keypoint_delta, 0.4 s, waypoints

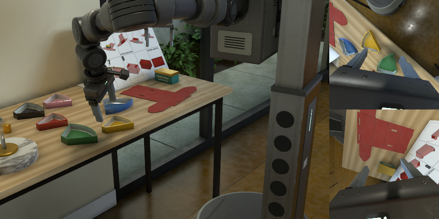R -30 418 1731, 0 100 0, -99 0 11, 90. L -195 497 1226, 9 93 36, -33 37 -87, 90. Base. Camera 624, -1 38 92, 100 2 0

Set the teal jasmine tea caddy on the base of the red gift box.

R507529530477500446521499556 L547509605527496558561452512 B500500500
